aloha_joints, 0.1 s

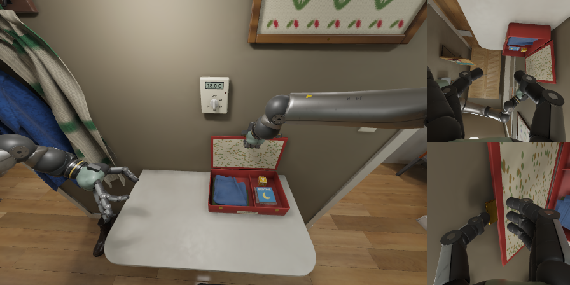R joints 115 32 -115 107 -59 -27 -18, 681 -140 314, 71 0 -70, -70 0 -71, 25, tips 0 -23 145, 23 20 146, 0 20 146, -23 20 146. L joints 115 90 -118 109 -62 50 -60, 411 319 278, 1 -82 -57, 100 0 1, 49, tips 0 34 145, 23 -103 129, 0 -32 147, -23 -102 129. Torso joints 786. Base. Camera 139 6 723, 77 4 -64, 5 -100 0
[2.011, 1.573, -2.067, 1.906, -1.081, 0.864, -1.040, 0.39, 0.000, 0.034, 0.145, 0.023, -0.103, 0.129, 0.000, -0.032, 0.147, -0.023, -0.102, 0.129, 2.014, 0.552, -2.015, 1.871, -1.036, -0.463, -0.307, 0.20, 0.000, -0.023, 0.145, 0.023, 0.020, 0.146, 0.000, 0.020, 0.146, -0.023, 0.020, 0.146, 0.786, 0.000, 0.000, 0.000]

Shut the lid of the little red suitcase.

[2.011, 1.573, -2.067, 1.906, -1.082, 0.864, -1.040, 0.39, 0.000, 0.034, 0.145, 0.023, -0.103, 0.129, 0.000, -0.033, 0.147, -0.023, -0.103, 0.129, 2.011, 0.551, -2.015, 1.868, -1.033, -0.463, -0.308, 0.18, 0.000, -0.020, 0.145, 0.023, 0.021, 0.146, 0.000, 0.020, 0.146, -0.023, 0.021, 0.146, 0.786, 0.000, 0.000, 0.000]
